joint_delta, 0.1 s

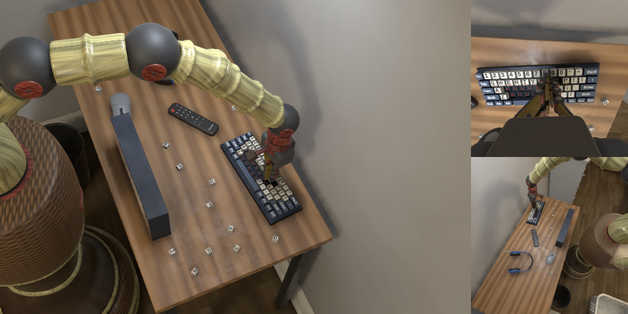R joints -3 49 28 62 1 39 -19, 730 44 49, 1 1 -100, 37 -93 0, 0. Torso joints 284. Base. Camera 456 -691 1401, 11 51 -85, 99 -13 5

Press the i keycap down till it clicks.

R498503500499492503508500 B500500500
